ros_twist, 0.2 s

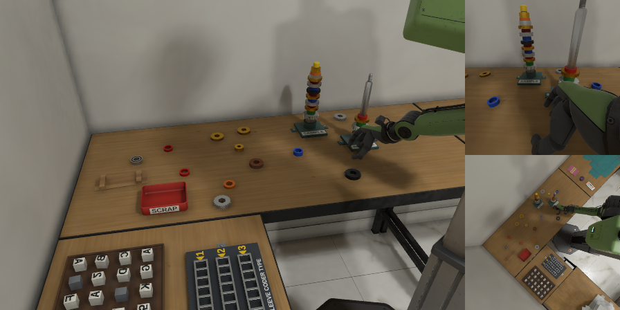R 359 -235 39, 36 42 -83, 74 -68 -2, 40, tips 15 9 117, 15 85 117, 6 44 74, -10 40 66. Base. Camera -197 674 704, 66 -50 -56, -61 -79 -2

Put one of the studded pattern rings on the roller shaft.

twist: {linear: {x: 0.204, y: 0.108, z: -0.008}, angular: {x: 0.00, y: -0.11, z: 0.04}}
gripper: {position: 0.041}
thumb: {thumb_x: 0.000, thumb_y: 0.000, thumb_z: 0.000}
index: {index_x: 0.000, index_y: 0.000, index_z: 0.000}
middle: {middle_x: 0.000, middle_y: 0.000, middle_z: 0.000}
ring: {ring_x: 0.000, ring_y: 0.000, ring_z: 0.000}
cmd_vel: {linear: {x: 0.000, y: 0.000}, angular: {z: 0.00}}
